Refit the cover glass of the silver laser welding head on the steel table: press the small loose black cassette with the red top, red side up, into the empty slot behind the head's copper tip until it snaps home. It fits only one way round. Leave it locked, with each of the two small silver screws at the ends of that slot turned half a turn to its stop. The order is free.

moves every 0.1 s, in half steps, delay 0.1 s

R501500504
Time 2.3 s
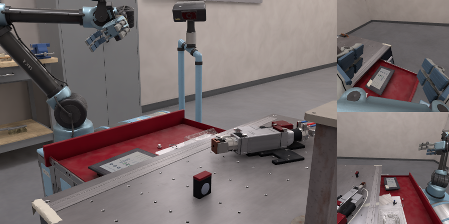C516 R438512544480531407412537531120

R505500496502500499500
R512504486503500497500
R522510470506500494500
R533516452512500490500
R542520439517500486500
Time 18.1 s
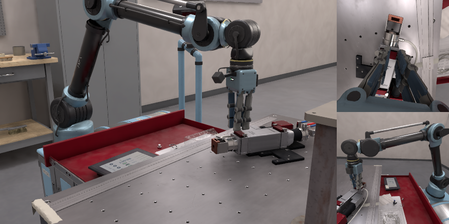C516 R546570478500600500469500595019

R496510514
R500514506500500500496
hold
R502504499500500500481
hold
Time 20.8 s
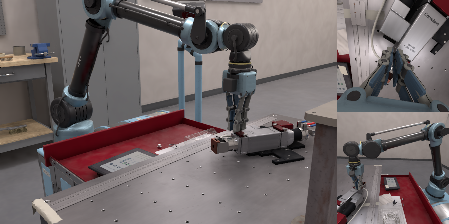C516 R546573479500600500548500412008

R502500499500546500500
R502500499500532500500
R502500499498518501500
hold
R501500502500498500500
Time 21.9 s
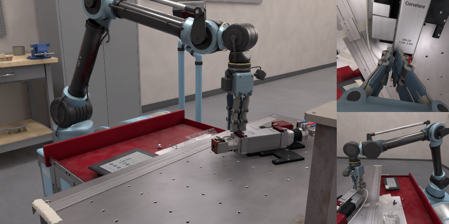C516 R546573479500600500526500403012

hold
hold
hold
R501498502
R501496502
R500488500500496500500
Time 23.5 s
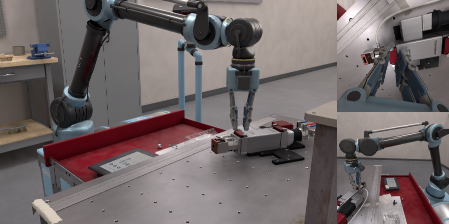C516 R547569474500600501600500509019

R505500488499394498500
R507500487499394498500
R507500487499394498500
R507500487498394501500
R505502488497394499500
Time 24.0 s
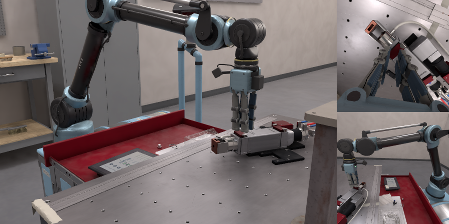C516 R549569471500600501548500587019

R505502490499396498500
R505502490500402500500
R506504492500422500500
R505508494500446500500
R501512497500472500500
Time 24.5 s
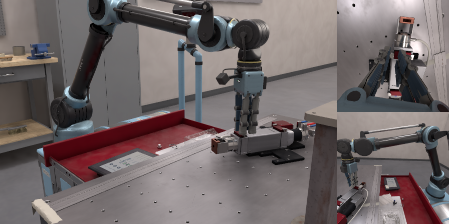C516 R549571468500600501473499596019

R503514501500490500496
R503510501
hold
hold
hold
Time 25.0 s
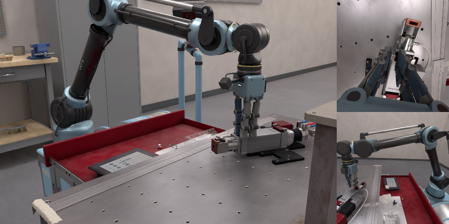C516 R550573468499600501469499595017

hold
R501500502498500501485
hold
hold
hold
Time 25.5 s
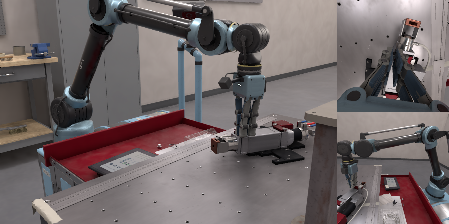C516 R549573468499600500469500595008

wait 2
R503500501500524500500
R503500501500550500500
R501500502500576500500
R501500502500594500500
R501500502500604500500
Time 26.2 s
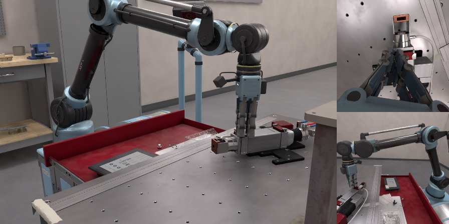C516 R549573468500600500520500598008

R501500502500604500500
R501500502501604502500
R501500504501604502500
R501500504501604502500
R501500504500604500500
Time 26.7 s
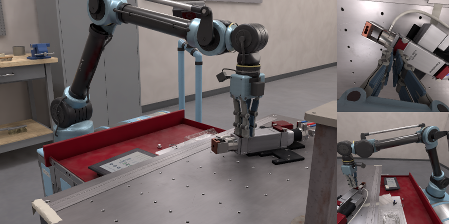C516 R549573468500600500587500549008

R501500504500606500500
R501500504501606502500
R501500504503604501500
R502500506503604501500
R502500506500604500500
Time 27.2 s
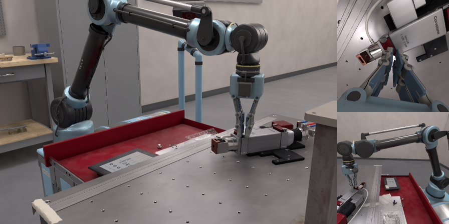C516 R549573469500600500585500448008

R504500505501602502500
R504500505501584502500
R503500503503566501500
R503500503502548499500
R503500503500532500500
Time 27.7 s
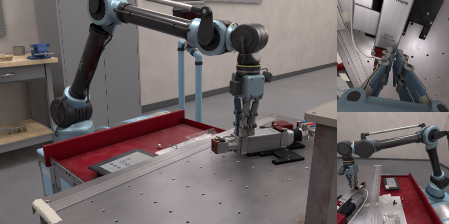C516 R549573469500600501534501406008

R503500503500516500500
hold
hold
R501498502500500500500
hold
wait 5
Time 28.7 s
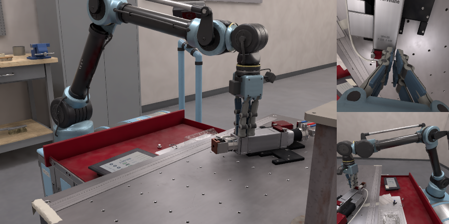C516 R549573469500600500525500403008

hold
R501498502500500500515
R501498502500502500512
R501498504
R503500503
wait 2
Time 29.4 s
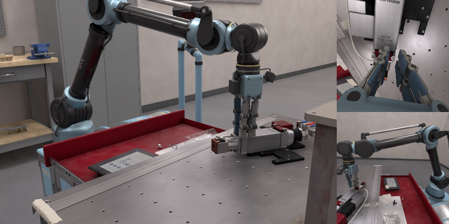C516 R549573469500600500524500403020

R503498501
R503490501
R501480502
R499468503499500496500
R495458506496500493540
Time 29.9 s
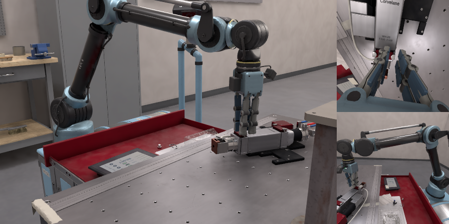C516 R549569469501600500524500403020

R487452512489500485540
R483448518480500477540
R477446520476500472540
R477444520478500471540
R478452517481502474540
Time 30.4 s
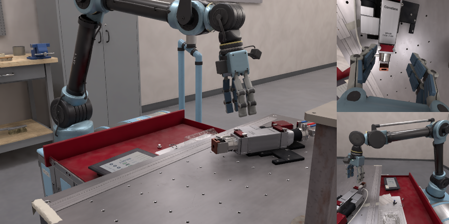C516 R544555473521597485522480405098

R485464513486502481522
R492480509490500488500
hold
hold
hold
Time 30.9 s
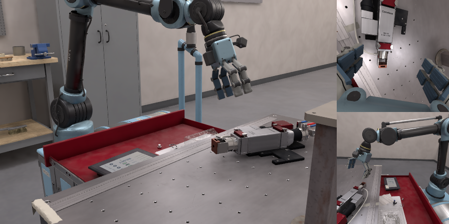C516 R542550475530593478519471406120

hold
hold
hold
hold
R503500501
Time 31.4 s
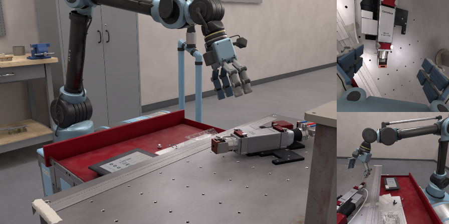C516 R542550475530593478519471406120

hold
hold
hold
hold
hold
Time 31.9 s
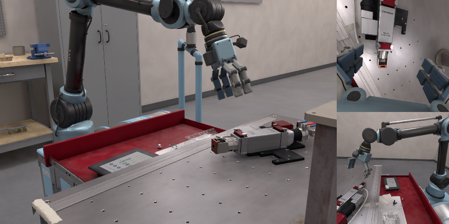C516 R542550475530593478519471406120

done
